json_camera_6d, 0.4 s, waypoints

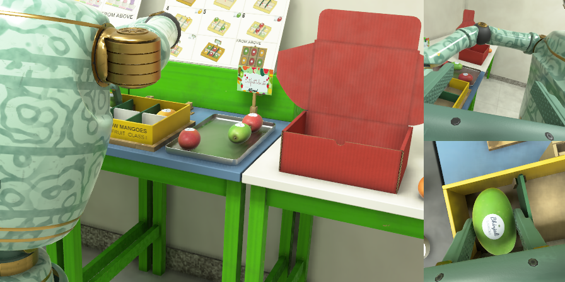R -302 -114 1776, 13 74 66, 92 17 -36, 53. L -501 -313 1465, 96 19 -22, -27 32 -91, 110. Base. Camera 1334, 4 -94 -34
{"right": {"position": [-0.302, -0.114, 1.776], "rotation": [0.381, -0.654, 0.654, 0.916, 0.169, -0.365], "gripper": 0.053}, "left": {"position": [-0.501, -0.313, 1.465], "rotation": [0.104, -0.930, -0.353, -0.267, 0.316, -0.911], "gripper": 0.110}, "base": [0.000, 0.000, 0.000]}

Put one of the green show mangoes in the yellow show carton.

{"right": {"position": [-0.302, -0.098, 1.782], "rotation": [0.368, -0.657, 0.658, 0.922, 0.167, -0.349], "gripper": 0.049}, "left": {"position": [-0.500, -0.313, 1.464], "rotation": [0.103, -0.930, -0.354, -0.267, 0.317, -0.910], "gripper": 0.110}, "base": [0.000, 0.000, 0.000]}
